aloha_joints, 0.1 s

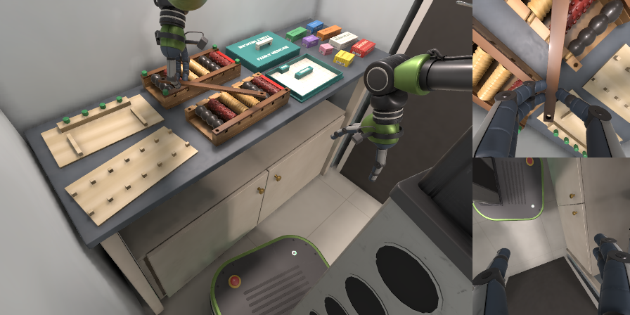R joints -6 -31 92 0 -89 0, 176 -211 804, 21 2 -98, 97 10 21, 126, tips 0 -75 146, 12 74 147, -12 74 147. L joints -11 26 47 -15 -110 -25, 534 156 902, 0 -2 -100, -82 57 -1, 11, tips 0 15 144, 12 -14 146, -12 -14 147. Torso joints 835. Base. Camera -121 314 1350, 57 -31 -76, -43 -90 5
[-0.194, 0.462, 0.828, -0.264, -1.921, -0.428, 0.09, 0.000, 0.015, 0.144, 0.012, -0.014, 0.146, -0.012, -0.014, 0.147, -0.097, -0.547, 1.608, 0.001, -1.546, -0.005, 1.00, 0.000, -0.075, 0.146, 0.012, 0.074, 0.147, -0.012, 0.074, 0.147, 0.835, 0.000, 0.000, 0.000]

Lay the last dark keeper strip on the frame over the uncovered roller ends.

[-0.174, 0.468, 0.818, -0.006, -1.974, -0.053, 0.00, 0.000, -0.013, 0.129, 0.012, 0.010, 0.134, -0.012, 0.011, 0.135, -0.097, -0.548, 1.609, 0.001, -1.546, -0.005, 1.00, 0.000, -0.075, 0.146, 0.012, 0.074, 0.147, -0.012, 0.074, 0.147, 0.835, 0.000, 0.000, 0.000]
